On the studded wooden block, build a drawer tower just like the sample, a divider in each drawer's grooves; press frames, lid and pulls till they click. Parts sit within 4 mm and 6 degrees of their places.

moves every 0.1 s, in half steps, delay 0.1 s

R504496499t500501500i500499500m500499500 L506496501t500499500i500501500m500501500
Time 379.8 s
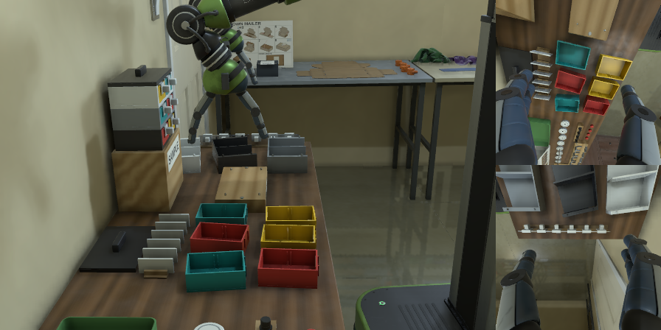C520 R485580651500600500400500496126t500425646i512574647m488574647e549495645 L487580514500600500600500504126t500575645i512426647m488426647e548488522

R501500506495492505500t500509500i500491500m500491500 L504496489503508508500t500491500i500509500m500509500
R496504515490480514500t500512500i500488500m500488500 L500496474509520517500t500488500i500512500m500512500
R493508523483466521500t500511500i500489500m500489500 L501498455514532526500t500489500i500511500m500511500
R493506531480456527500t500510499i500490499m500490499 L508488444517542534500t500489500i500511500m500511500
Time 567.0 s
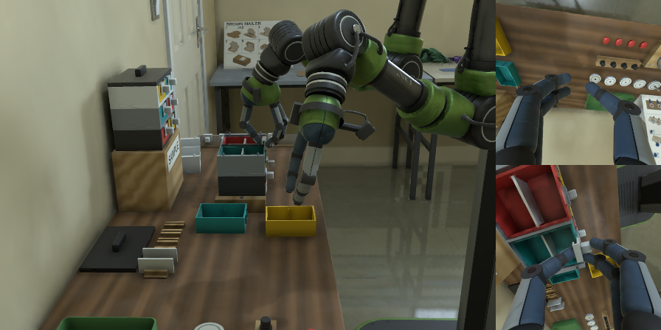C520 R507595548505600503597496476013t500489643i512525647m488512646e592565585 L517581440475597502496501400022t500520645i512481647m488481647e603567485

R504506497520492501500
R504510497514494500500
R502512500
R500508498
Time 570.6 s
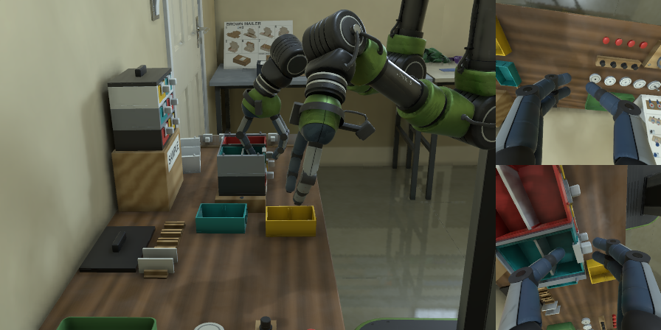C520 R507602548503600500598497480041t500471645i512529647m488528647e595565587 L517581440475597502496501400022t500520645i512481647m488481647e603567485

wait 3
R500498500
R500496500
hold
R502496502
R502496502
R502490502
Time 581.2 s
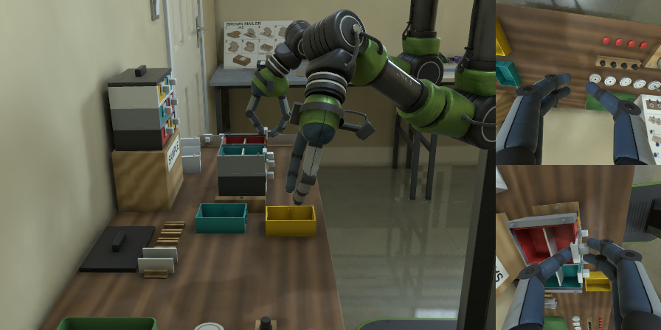C520 R510595568493600500600507494015t500485645i512521647m488514645e609567595 L517581440475597502496501400022t500520645i512481647m488481647e603567485

R499504504483508493500
R498508502487506494500
R500512502
R501510504i500482493m500497499
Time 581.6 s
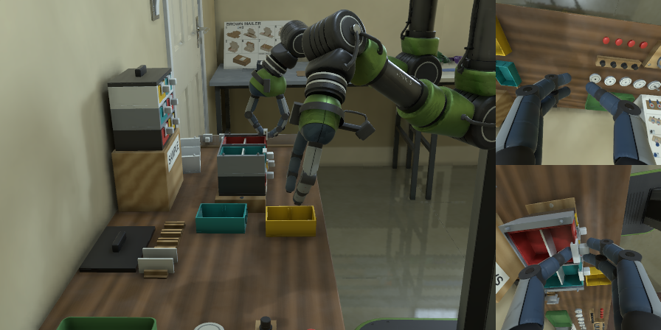C520 R510596568497600491599502490015t500485645i512521647m488514645e608567595 L517581440475597502496501400022t500520645i512481647m488481647e603567485

R501508506502500500500
R502506502514500500500
R501504496528500500500
R501504492526500500500
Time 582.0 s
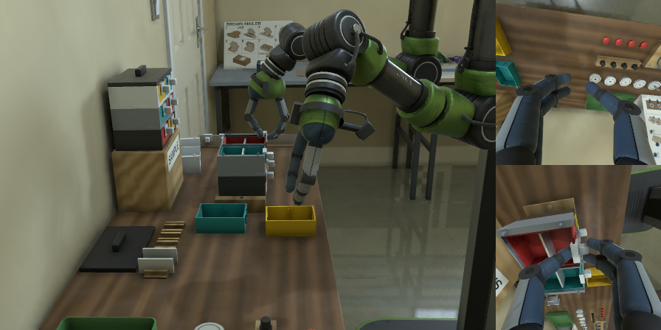C520 R510598569498600492599501489015t500485645i512520647m488514645e608567595 L517581440475597502496501400022t500520645i512481647m488481647e603567485

R501504494518500499500
hold
R502500500
hold
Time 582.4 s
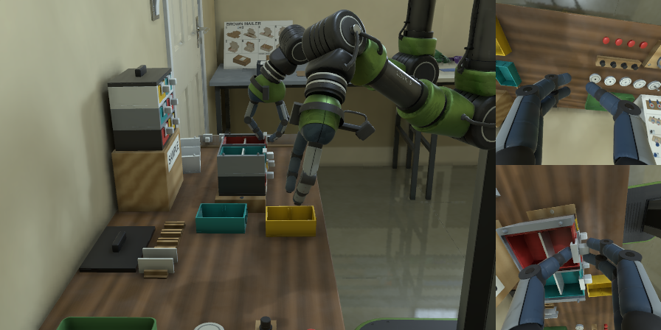C520 R510598568499600504599502489015t500485645i512520647m488514645e606567594 L517581440475597502496501400022t500520645i512481647m488481647e603567485

hold
R500502500
R498506500
R498510500
R500514500
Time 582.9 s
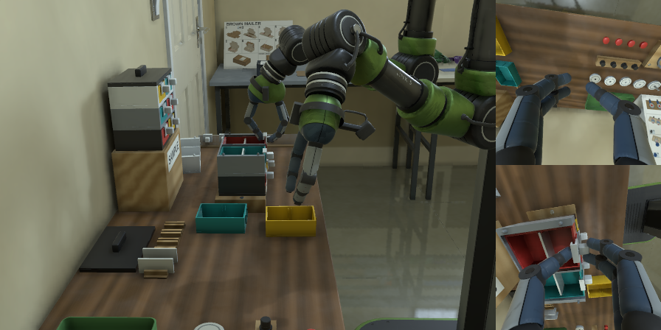C520 R509599568499600504599502489015t500485645i512520647m488514645e605567594 L517581440475597502496501400022t500520645i512481647m488481647e603567485

R502516500
R502516502
R502512502
hold
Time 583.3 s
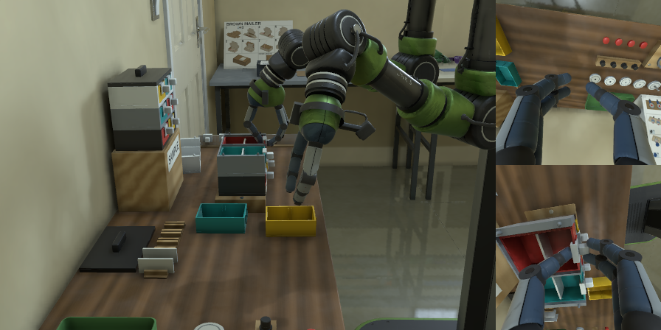C520 R509601568499600504599502489015t500485645i512520647m488514645e606567594 L517581440475597502496501400022t500520645i512481647m488481647e603567485

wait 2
Rt500508498i500486495m500498500
Rt500503499i500495499m500499500
Rt500499500i500501500m500501500
Rt500498500i500502500m500502500
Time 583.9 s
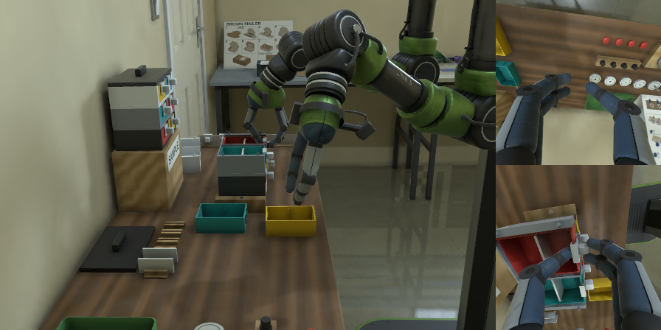C520 R509602568498600504599502489016t500484645i512521647m488514646e606567594 L517581440475597502496501400022t500520645i512481647m488481647e603567485

Rt500497500i500503500m500504500
Rt500496500i500504500m500505500
Rt500493500i500505499m500509500
Ri500502499m500507501
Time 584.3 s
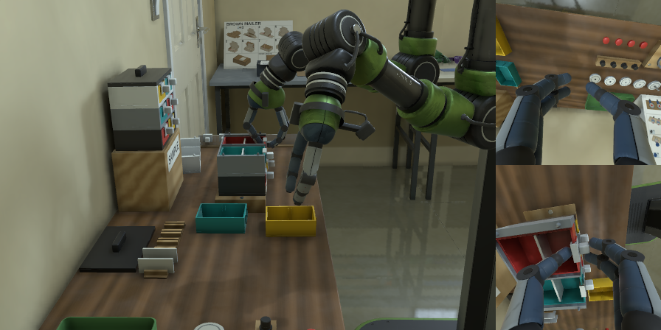C520 R509602568499600504599502489024t500480645i512525647m488518645e606567594 L517581440475597502496501400022t500520645i512481647m488481647e603567485

Rt500496500i500499499m500505501
Ri500498500
Rt500499500
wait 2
R502498500
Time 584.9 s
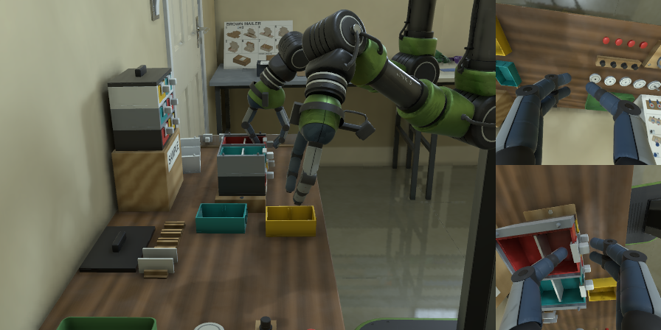C520 R509602568499600504599502489032t500475645i512525647m488524646e606567594 L517581440475597502496501400022t500520645i512481647m488481647e603567485

hold
R502496500
hold
R502494502
R502494502
R502484502
R504476499
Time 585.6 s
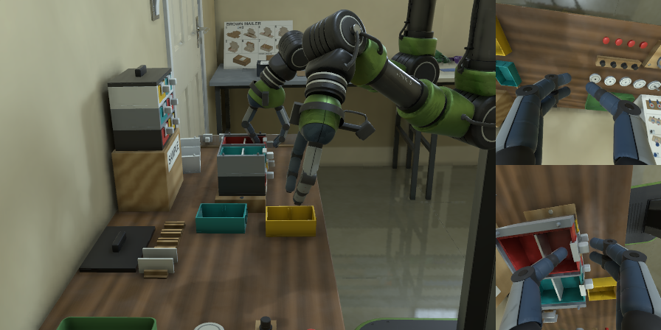C520 R509602568499600504599502489032t500475645i512525647m488524646e606567594 L517581440475597502496501400022t500520645i512481647m488481647e603567485

R514470500497496507500
R526470500496492511500
R532480499
R532490499497496507500
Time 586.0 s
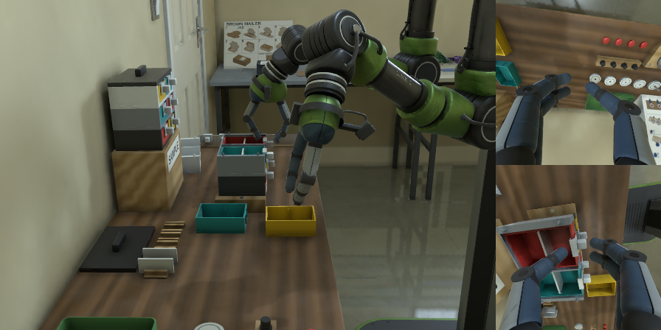C520 R511598568496600503600504491032t500475645i512525647m488524646e608567595 L517581440475597502496501400022t500520645i512481647m488481647e603567485

R522504501
R512514500
R504520501
R500522500
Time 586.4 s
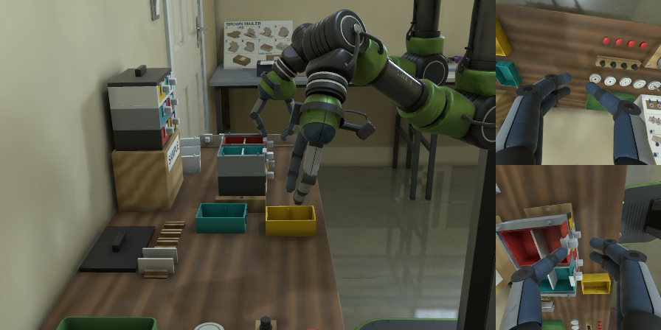C520 R514597568493600502599507493032t500475645i512525647m488524646e613567596 L517581440475597502496501400022t500520645i512481647m488481647e603567485

R500526500t500499501
R500530502500500498500
R500530502t500497502
Rt500496502
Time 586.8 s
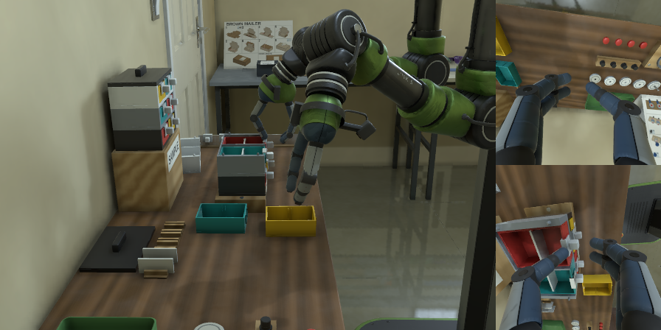C520 R514599568491600502599509493030t500477644i512525647m488524646e613567597 L518581440475597502496501400022t500520645i512481647m488481647e603567485

Rt500495503
R504528501t500494503
Rt500493504
Rt500492504
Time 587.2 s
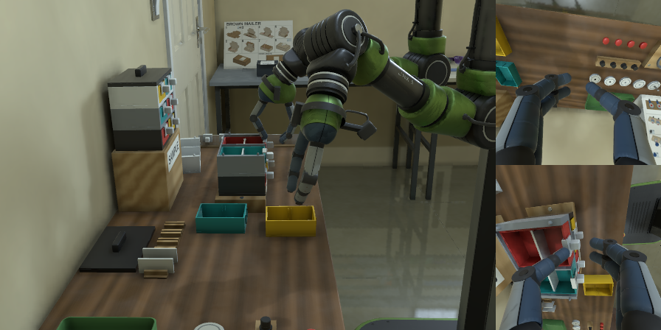C520 R513599568490599502599510493029t500478643i512525647m488524646e613567597 L518581440475597502496501400022t500520645i512481647m488481647e603567485

R504522501t500497503i500496500m500496500
R503496504499502492500t500500501i500497499m500497499
R497468507496506490500t500511497i500489497m500489497
R470446529493522491500t500523490i500481493m500482493
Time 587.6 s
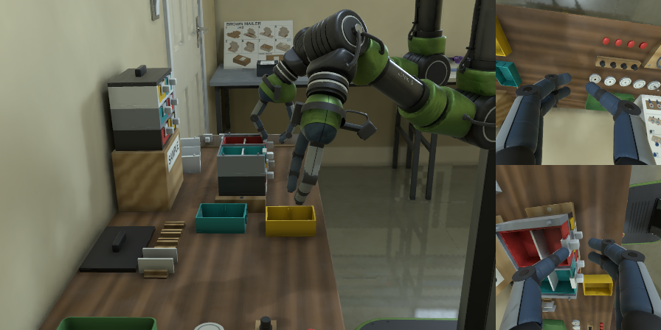C520 R514598568491600502599509492027t500478645i512522646m488521646e613567597 L518581440475597502496501400022t500520645i512481647m488481647e603567485

R437432552489540494500t500527487i500478492m500479492
R410448575485556496500t500491504i500506503m500507503
R394470587484564498500
R385490595484566500500m500513505
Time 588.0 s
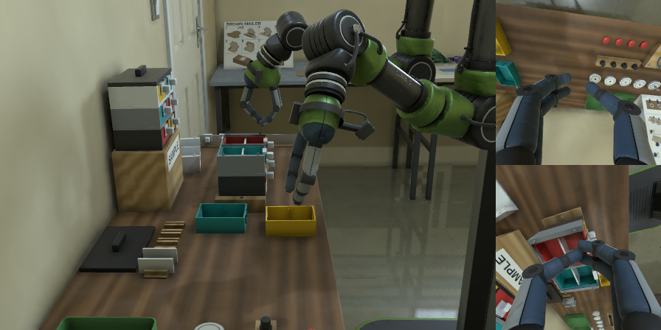C520 R504590575494600497596504471002t500492640i512511644m488511643e604567593 L517581440475597502496501400022t500520645i512481647m488481647e603567485

R384504599484566502500
R384514599484566504500
R384524599484566504500
R385534597485566506500
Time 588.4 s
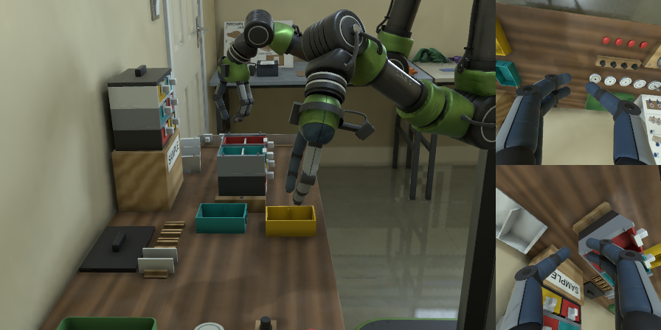C520 R485591590492599490579500439023t500479645i512520647m488519646e587564593 L517581440475597502496501400022t500520645i512481647m488481647e603567485

R387542594485566508500
R391552592486566512500
R392558590488566512500
R396562587488566514500
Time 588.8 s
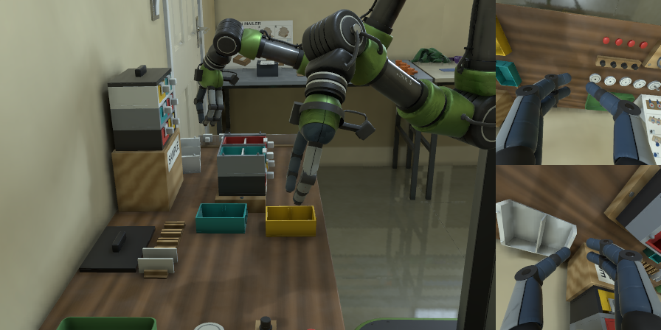C520 R467598605483597485552496415023t500479645i512520647m488520646e572559596 L517581440475597502496501400022t500520645i512481647m488481647e603567485

R401564582490564514500
R417568567492558513500
R439566550496548513500
R466550530497532509500
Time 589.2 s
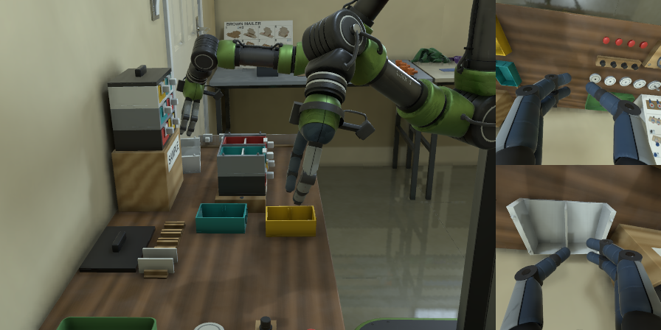C520 R451608618473595487521493403023t500479645i512520647m488520646e558551600 L517581440475597502496501400022t500520645i512481647m488481647e603567485

hold
hold
R500502500
hold
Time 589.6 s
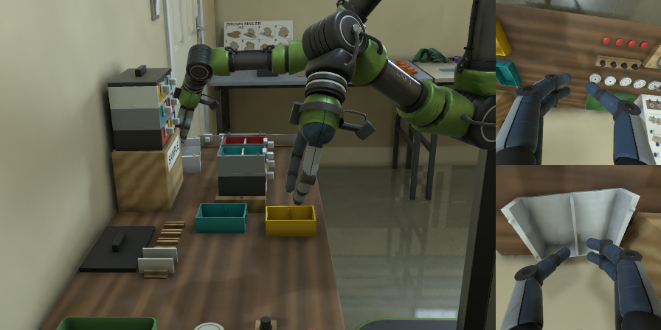C520 R448613620469594489511492401023t500479645i512520647m488520646e553547601 L517581440475597502496501400022t500520645i512481647m488481647e603567485

hold
R500516500
R502532502
R502540502
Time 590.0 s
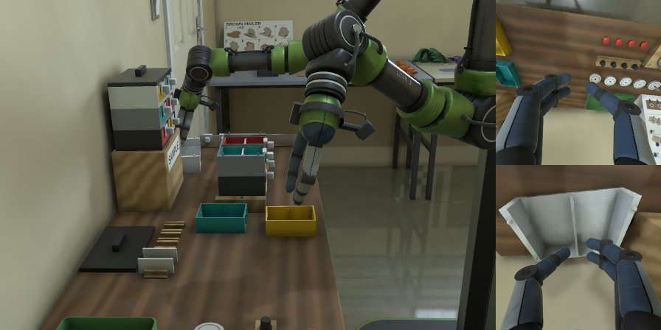C520 R448615620469594489511492401023t500479645i512520647m488520646e552547601 L517581440475597502496501400022t500520645i512481647m488481647e603567485

R504540501
R502534502
R502530502
R502520500500502502500
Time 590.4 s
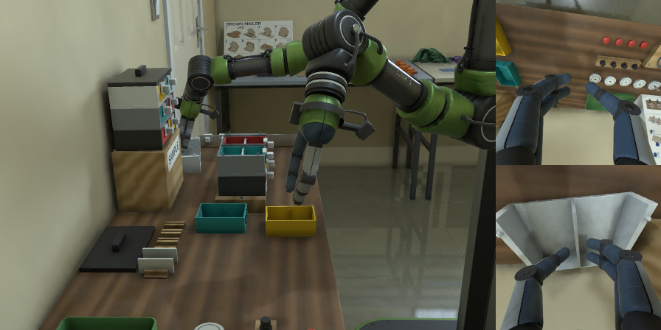C520 R448621621469594489511492401023t500479645i512520647m488520646e551546601 L517581440475597502496501400022t500520645i512481647m488481647e603567485

hold
hold
hold
hold
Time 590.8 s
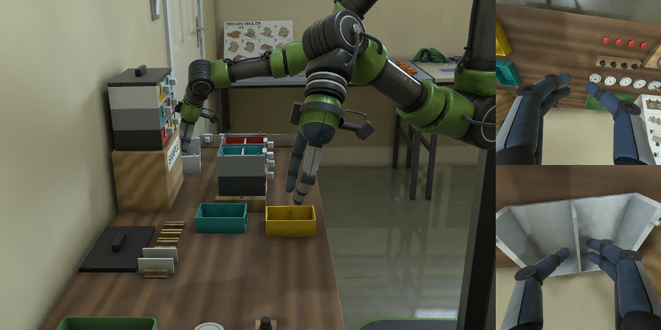C520 R448623620468594490510493401023t500479645i512520647m488520646e550545601 L517581440475597502496501400022t500520645i512481647m488481647e603567485

R502500502t500503500i500496500m500496500
Rt500504500i500495500
R502500502i500495500m500496500
Rt500504500i500495500m500496500
Rt500504500i500495500m500496500
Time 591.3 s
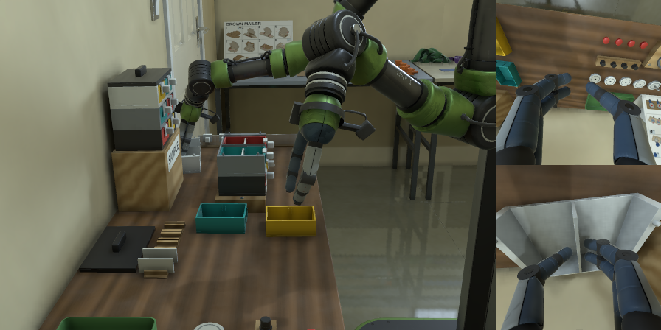C520 R448623621468594490510493401015t500483645i512515647m488516646e550545601 L517581440475597502496501400022t500520645i512481647m488481647e603567485

Rt500504500i500495500m500496500
Rt500504500i500495500m500495500
Rt500504500i500495500m500496500
Rt500504500i500495500m500495500
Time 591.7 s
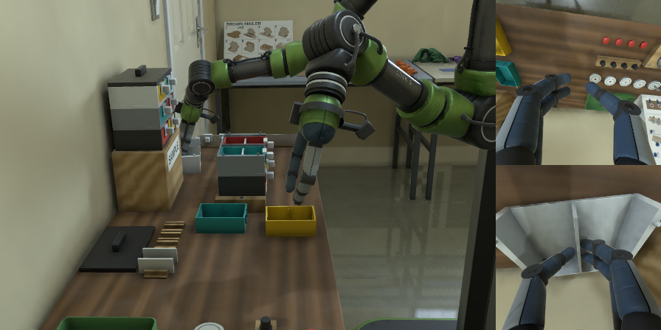C520 R448623621468594490510493401005t500488645i512510647m488511646e550545601 L517581440475597502496501400022t500520645i512481647m488481647e603567485

R502496500t500504500i500499499m500495500
R502488500t500499500i500500499m500495500
R502478500t500505498i500494498m500496498
R502478500t500518490i500484493m500487493
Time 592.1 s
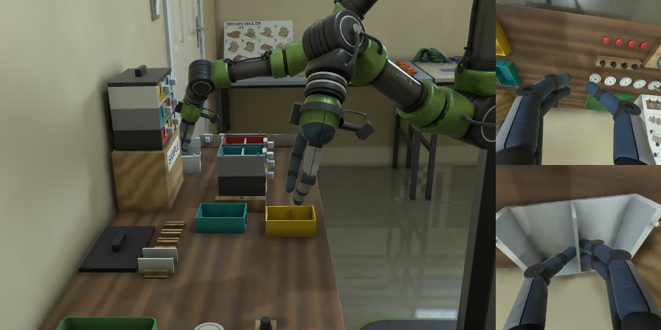C520 R448622621468594490510493401001t500489646i512508647m488507647e551546601 L517581440475597502496501400022t500520645i512481647m488481647e603567485

Rt500529482i500476488m500480488
R502490500t500530480i500475486m500478487
Rt500529481
Rt500528482
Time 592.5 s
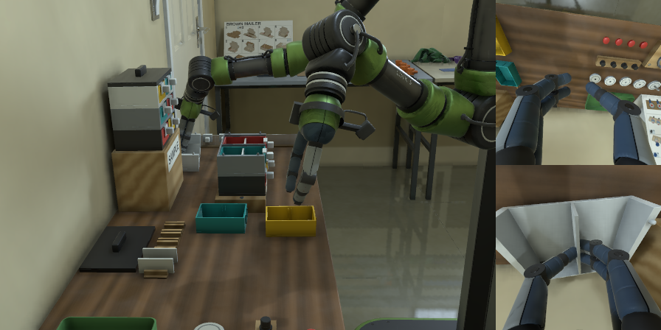C520 R448621621468594490510493401000t500492644i512506646m488506646e551546601 L517581440475597502496501400022t500520645i512481647m488481647e603567485

hold
R502496502 L502498500
R502488502e496488501 L502488500e496490499
R502472502e496472501 L502474500e496476499
R502454500e498458500 L502454500e496460499
R502438500e500450500 L502438500e493450497
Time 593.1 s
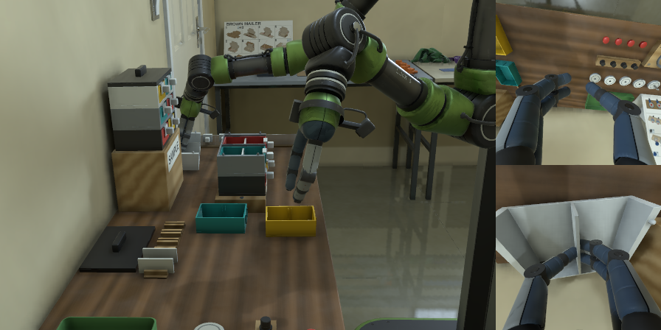C520 R448619621468594490510493401000t500492644i512506646m488506646e551545601 L517579440475597502496501400022t500520645i512481647m488481647e603566485

R504434499e500446500 L504436499e493446497
R502436500e498442500 L504438499e493444497
R502440500e498442500 L502442502e496444499
R502442500e496442501 L502444502e496444499
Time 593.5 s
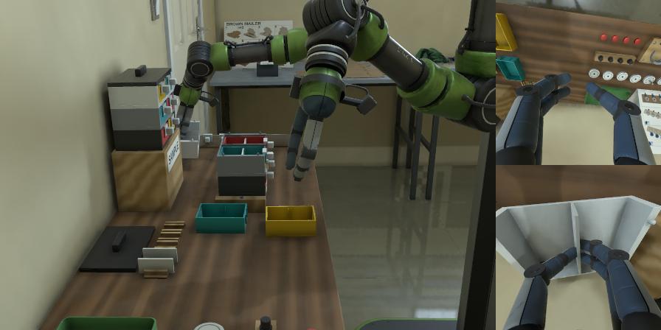C520 R448610621468594490510493401000t500492644i512506646m488506646e552537601 L517570440475597502496501400022t500520645i512481647m488481647e602558485

R502448500e496442501 L502450502e500444500
R502460500e494444501 L502462500e504448501
hold
hold
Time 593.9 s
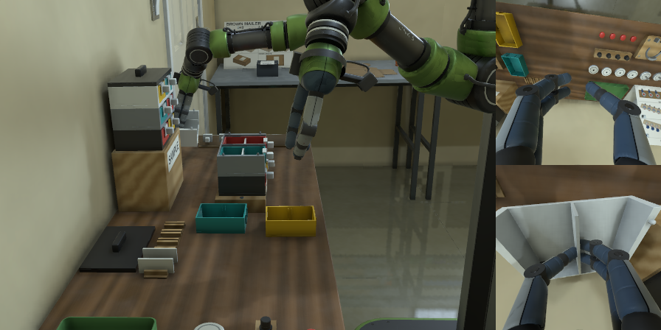C520 R448602621468594490510493401000t500492644i512506646m488506646e552529601 L517562440475597502496501400022t500520645i512481647m488481647e602549485

hold
hold
R506468501
R514438500500502500500t500527483i500475485
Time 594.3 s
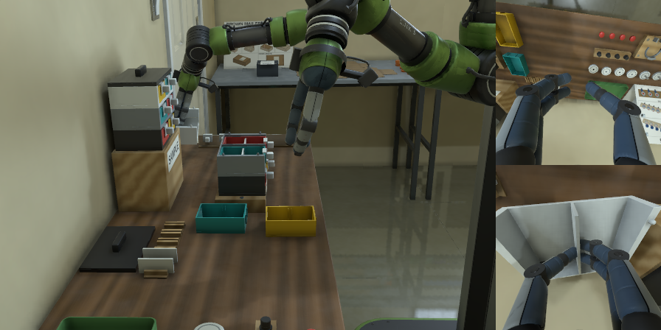C520 R448601621468594490510493401000t500492644i512506646m488506646e551526601 L517561440475597502496501400022t500520645i512481647m488481647e603547485

R538412498498504500500
R564404492
R589416472498504500500
R601436448498504498500
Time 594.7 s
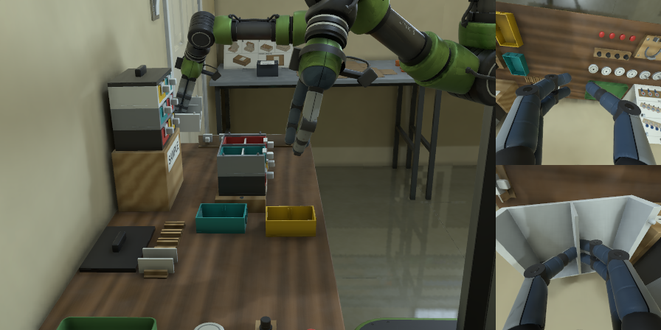C520 R452590620468594490509492401000t500492644i512506646m488506646e558531600 L517561440475597502496501400022t500520645i512481647m488481647e603547485

R601456420500506498500
R594468398500506498500
R583478384498506498500
R578482375498506498500
